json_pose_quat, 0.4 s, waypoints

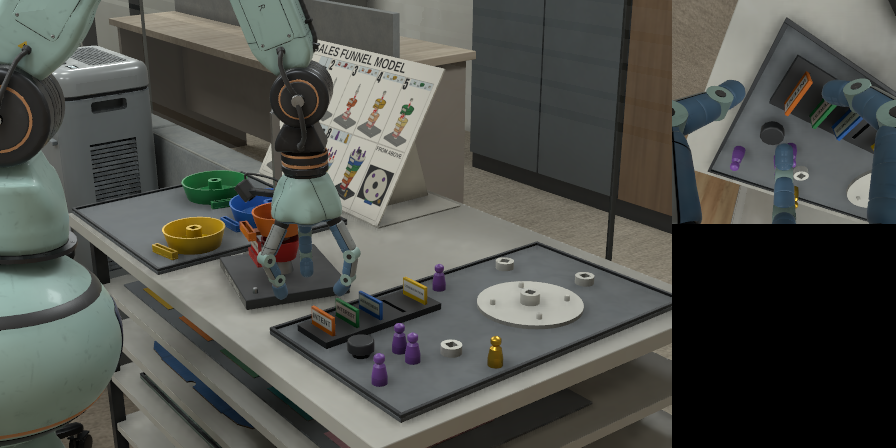R 288 -165 873, 0 0 -100, 100 4 0, 70, tips 0 -43 147, 37 21 146, -37 22 147. Base. Camera -327 -1188 1389, 51 79 -34, 83 -55 -3
{"arm": {"position": [0.288, -0.165, 0.873], "rotation": [0.001, -0.694, -0.720, 0.000], "gripper": 0.070, "thumb": [0.000, -0.043, 0.147], "index": [0.037, 0.021, 0.146], "middle": [-0.037, 0.022, 0.147]}, "base": [0.000, 0.000, 0.000]}

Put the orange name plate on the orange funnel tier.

{"arm": {"position": [0.287, -0.166, 0.818], "rotation": [-0.005, -0.698, -0.717, -0.001], "thumb": [0.000, -0.043, 0.146], "index": [0.038, 0.022, 0.146], "middle": [-0.038, 0.021, 0.146]}}
